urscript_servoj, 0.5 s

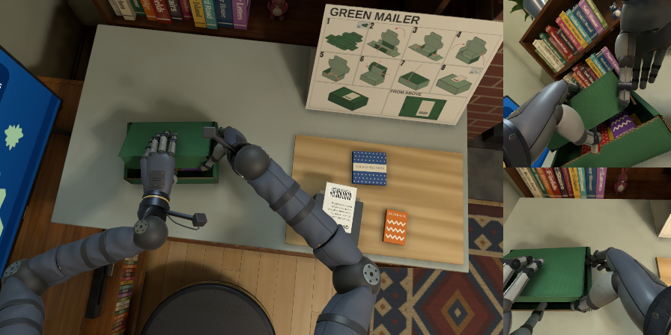R joints 62 23 -63 84 57 -69 80, 611 5 261, -19 59 -78, 92 -17 -36, 82, tips 16 -1 125, 22 95 125, 3 97 125, -13 96 121, -28 97 106. L joints 38 28 -60 114 -19 -79 69, 587 96 271, 56 5 -83, -82 -8 -56, 82, tips 14 -1 124, 21 -98 125, 5 -97 125, -12 -96 122, -27 -93 108. Torso joints 651. Base. Camera 351 -127 1214, 24 3 -97, 11 -99 0
servoj([1.0759, 0.3966, -1.0970, 1.4712, 0.9884, -1.1979, 1.3990]) # right
rq_move(37) # right
set_thumb([0.016, -0.001, 0.125]) # right
set_index([0.022, 0.095, 0.125]) # right
set_middle([0.003, 0.097, 0.125]) # right
set_ring([-0.013, 0.096, 0.121]) # right
set_little([-0.028, 0.097, 0.106]) # right
servoj([0.6596, 0.4925, -1.0425, 1.9910, -0.3257, -1.3846, 1.2112]) # left
rq_move(37) # left
set_thumb([0.014, -0.001, 0.124]) # left
set_index([0.021, -0.098, 0.125]) # left
set_middle([0.005, -0.097, 0.125]) # left
set_ring([-0.012, -0.096, 0.122]) # left
set_little([-0.027, -0.093, 0.108]) # left
set_torso([0.651])
set_base([0.000, 0.000, 0.0000])

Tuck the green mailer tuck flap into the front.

servoj([1.0735, 0.3904, -1.1006, 1.4557, 0.9920, -1.1983, 1.3942]) # right
rq_move(48) # right
set_thumb([0.017, 0.003, 0.125]) # right
set_index([0.019, 0.097, 0.126]) # right
set_middle([0.004, 0.096, 0.126]) # right
set_little([-0.027, 0.097, 0.106]) # right
servoj([0.6975, 0.4876, -1.0164, 2.0446, -0.1843, -1.4897, 1.1507]) # left
rq_move(39) # left
set_thumb([0.015, 0.001, 0.124]) # left
set_index([0.021, -0.095, 0.125]) # left
set_middle([0.004, -0.095, 0.125]) # left
set_little([-0.028, -0.096, 0.106]) # left
set_base([0.000, 0.000, -0.0004])
